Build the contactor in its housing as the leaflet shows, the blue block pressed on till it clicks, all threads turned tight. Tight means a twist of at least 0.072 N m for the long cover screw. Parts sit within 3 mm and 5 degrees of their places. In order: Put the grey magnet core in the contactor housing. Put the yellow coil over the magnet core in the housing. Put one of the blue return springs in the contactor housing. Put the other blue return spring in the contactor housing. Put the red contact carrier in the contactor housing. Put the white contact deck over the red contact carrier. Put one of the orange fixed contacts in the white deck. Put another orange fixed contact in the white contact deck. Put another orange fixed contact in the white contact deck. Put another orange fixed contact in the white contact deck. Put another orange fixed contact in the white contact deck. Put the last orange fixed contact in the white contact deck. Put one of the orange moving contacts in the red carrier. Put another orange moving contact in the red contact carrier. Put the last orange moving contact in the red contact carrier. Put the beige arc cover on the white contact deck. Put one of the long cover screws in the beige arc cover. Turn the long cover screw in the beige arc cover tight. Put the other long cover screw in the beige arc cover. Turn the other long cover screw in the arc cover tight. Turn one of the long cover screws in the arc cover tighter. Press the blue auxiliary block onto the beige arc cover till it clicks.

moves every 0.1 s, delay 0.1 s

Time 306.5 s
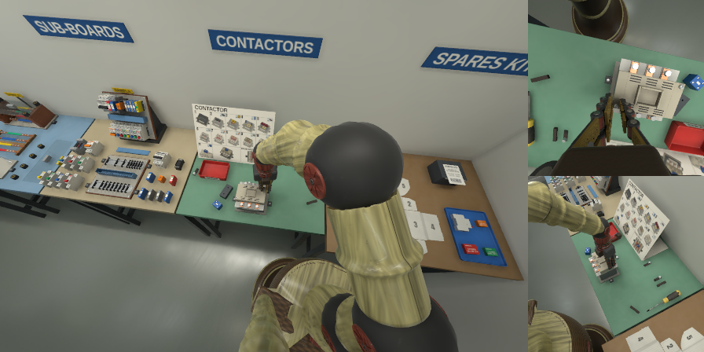C562 R504695344500600500400500490011e530546280

hold
hold
hold
R500498499500513500500
R499498499500536500500
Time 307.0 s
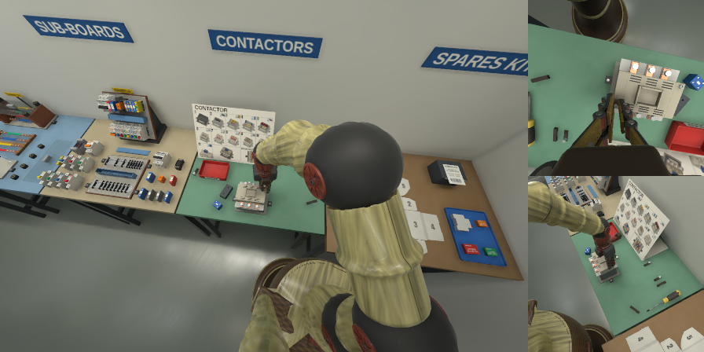C562 R504695344500600500400500491008e530546280

R497498499500555500500
R497498500500562500500
R497498501501563500500
R498498501501564500500
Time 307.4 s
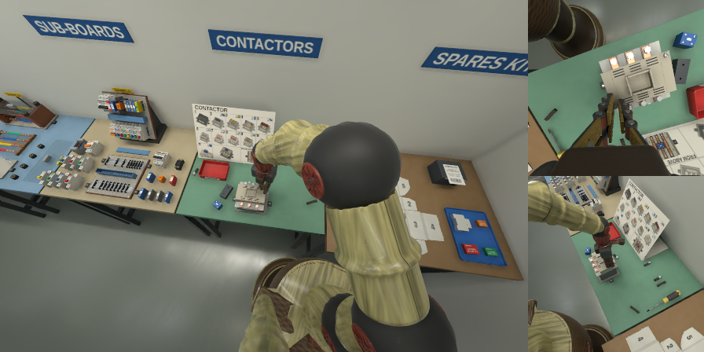C562 R503695344500600500414500551008e530547280

R498498502500564500500
R499498503500563501500
R500498503500563501500
R501498503501564500500
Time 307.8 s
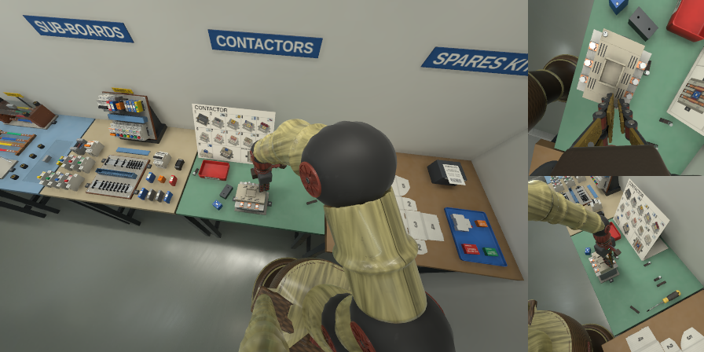C562 R502695345500600500484500599008e529547281

R502498503500564500500
R502498502501563500500
R503498502501563500500
R504498501501563500500
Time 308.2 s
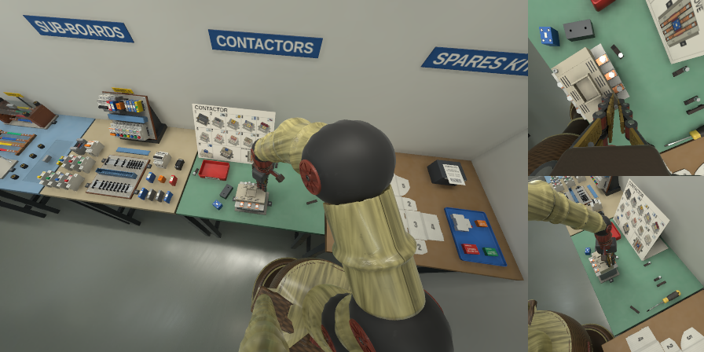C562 R503695347500600500566500575008e529548282

R504498501500564500500
R504498500500564500500
R504498499500564500500
R504498498501563500500
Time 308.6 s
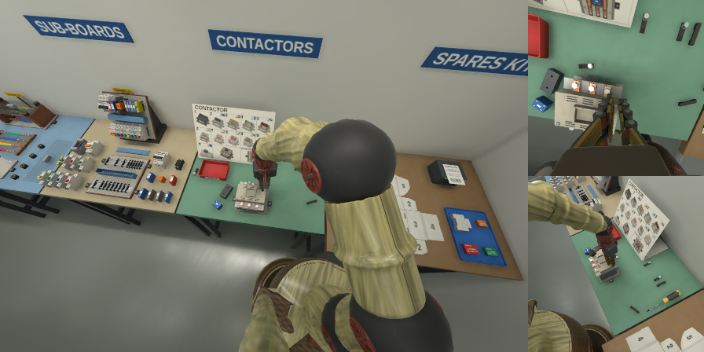C562 R504695347500600500600500497008e530548282

R504498497501563500500
R504498497501563500500
R503498496500564500500
R502498496500564500500
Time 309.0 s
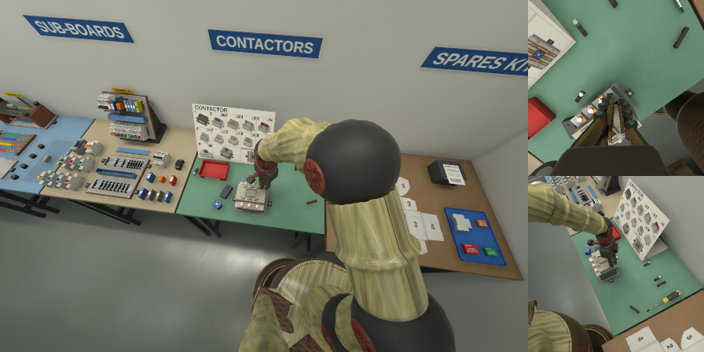C562 R505695346499600501562501422008e531547282

R502498495500563500500
R501498495500563500500
R500498495500563500500
R499498496500564499500
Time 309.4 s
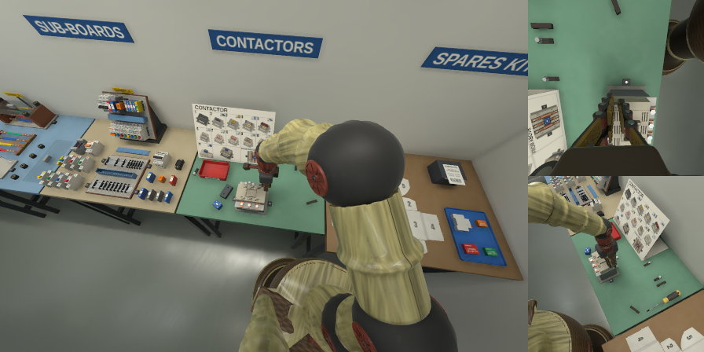C562 R505695345499600501490501400008e531547281

R499498496500551499500
R500498498500527500500
R501498498500508501500
hold
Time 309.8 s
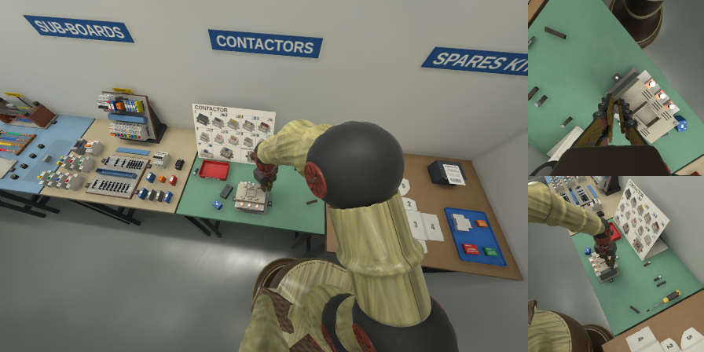C562 R505695344500600501423501436008e531546280

hold
R501498499500500499507
hold
R501498499500499500500
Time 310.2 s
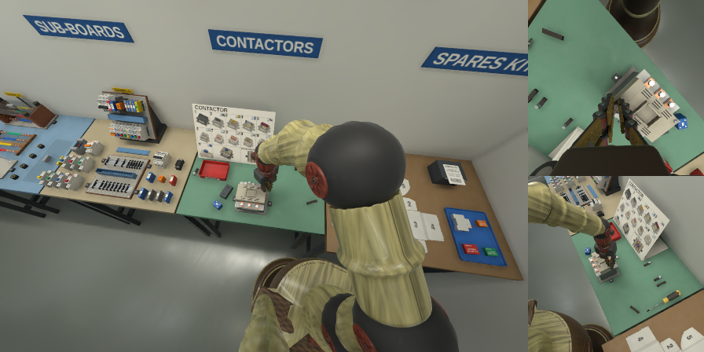C562 R505695344500600501422500437008e531546280

hold
hold
R500498498
R500498498500496500500
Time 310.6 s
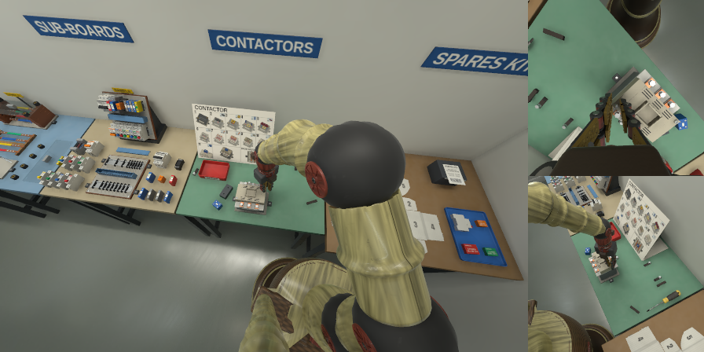C562 R505695344500600501422500437015e531546280

R501498499500476500500
R502498501500453500500
R503498502500440500500
R502498503500437500500
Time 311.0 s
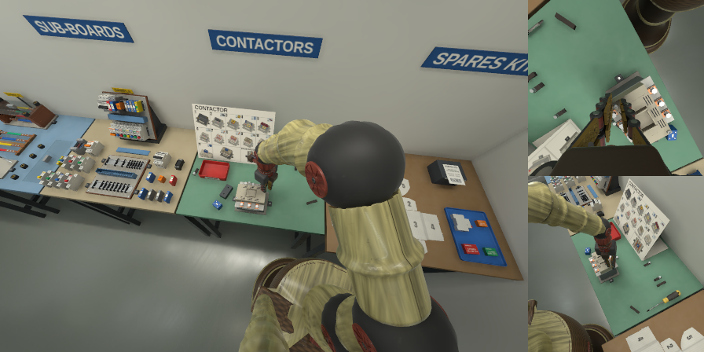C562 R505695344500600500446500416015e531546280

R501498502500437500500
R500498502501436500500
R499498502501436500500
R498498502500436500500
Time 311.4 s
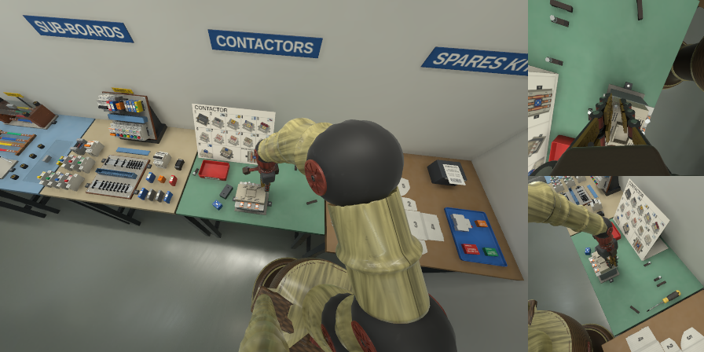C562 R505695346500600500529500404015e531547281

R498498502500437500500
R497499501500437500500
R497499500500437500500
R497498499500436500500
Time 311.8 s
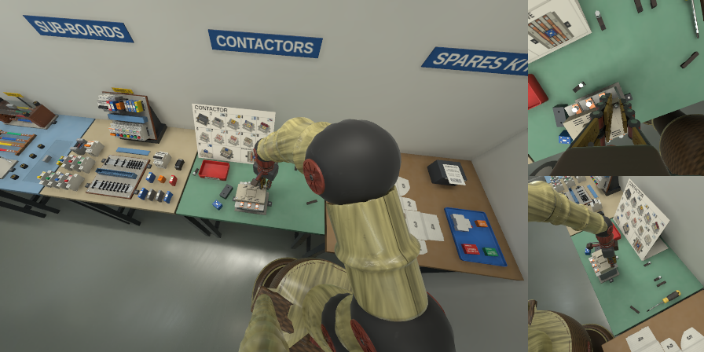C562 R505695347500600501587500451015e530547282

R497498498500436500500
R497498497500437500500
R497498497500437500500
R498498496500437500500
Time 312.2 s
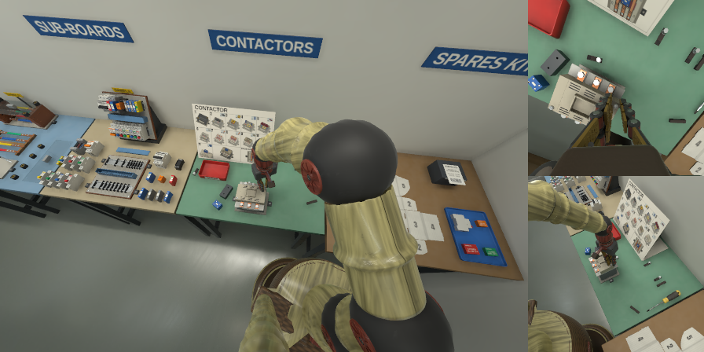C562 R503695347500600501589500546015e530547282

R499499496500436500500
R499499495500436500500
R499498495500437500500
R500498495500437500500
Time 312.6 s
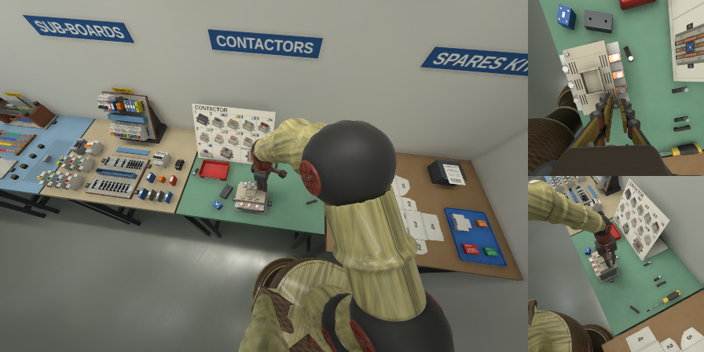C562 R502695346500600500532500595015e529547281

R502498495500437500500
R503498495500436500500
R503498496500436500500
R503498497500436501500
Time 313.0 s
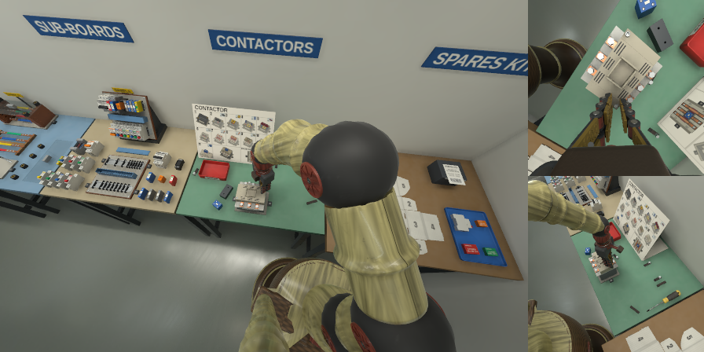C562 R502695344500600500448500585015e529547280

R504499497500437501500
R504499498501441500492
R503499498501461500500
R501498498500483500500
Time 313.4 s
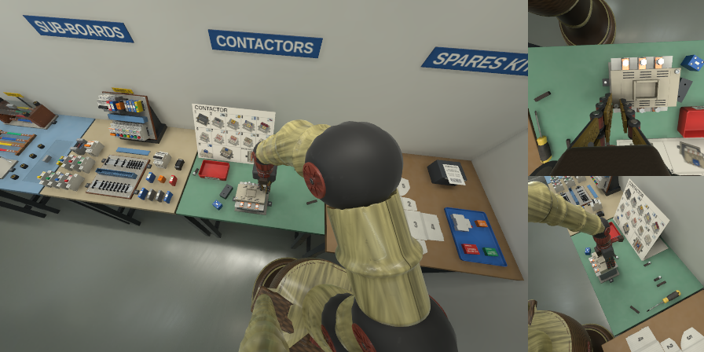C562 R504695344500600500401500514015e530546280

hold
hold
hold
R500498499500504500500
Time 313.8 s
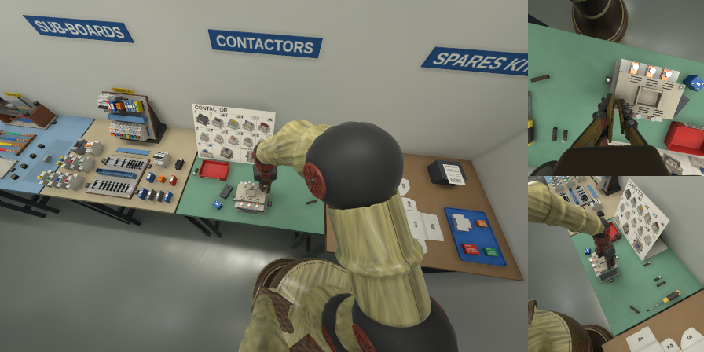C562 R504695344500600500401500490008e530546280

R499498499500525500497
R498498500500547500500
R497498500500560500500
R497498501500563500500
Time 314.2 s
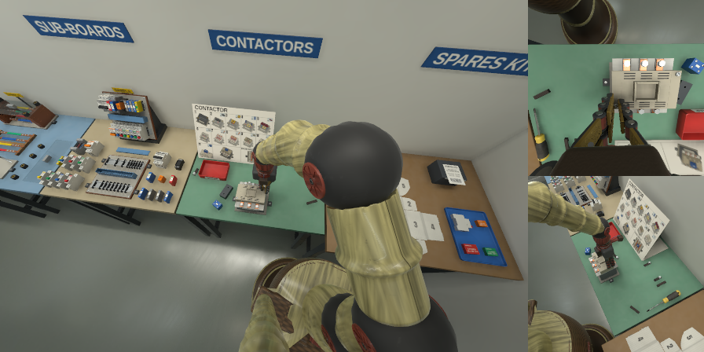C562 R504695344500600500401500511008e530547280

R498498502501564500500
R498498502501564500500
R499498503500564500500
R500498503500563500500
